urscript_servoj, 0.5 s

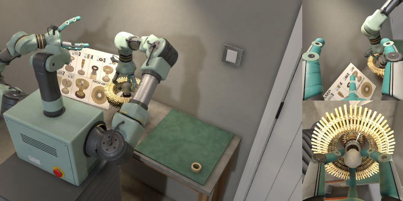R joints 123 5 -118 84 152 -86 135, 495 15 226, 0 0 -100, 70 -71 0, 45, tips 0 -31 146, 27 16 146, -26 15 146. L joints 64 69 -17 143 -125 65 -66, 430 203 463, 79 -61 -7, -61 -79 0, 142, tips 0 82 147, 71 -41 147, -71 -41 147. Torso joints 338. Base. Camera -493 -588 1034, 72 34 -61, 45 -89 3
servoj([2.1511, 0.0878, -2.0669, 1.4727, 2.6580, -1.5003, 2.3576]) # right
rq_move(174) # right
set_thumb([0.000, -0.031, 0.146]) # right
set_index([0.027, 0.016, 0.146]) # right
set_middle([-0.026, 0.015, 0.146]) # right
servoj([1.1187, 1.2000, -0.2903, 2.4910, -2.1757, 1.1416, -1.1530]) # left
rq_move(0) # left
set_thumb([0.000, 0.082, 0.147]) # left
set_index([0.071, -0.041, 0.147]) # left
set_middle([-0.071, -0.041, 0.147]) # left
set_torso([0.338])
set_base([0.000, 0.000, 0.0000])

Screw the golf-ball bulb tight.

servoj([1.9391, 0.1581, -1.7274, 1.4696, 2.5213, -1.8403, 1.3260]) # right
rq_move(161) # right
set_thumb([0.000, -0.034, 0.146]) # right
set_index([0.030, 0.017, 0.146]) # right
set_middle([-0.030, 0.018, 0.146]) # right
servoj([1.1180, 1.2010, -0.2893, 2.4915, -2.1749, 1.1411, -1.1528]) # left
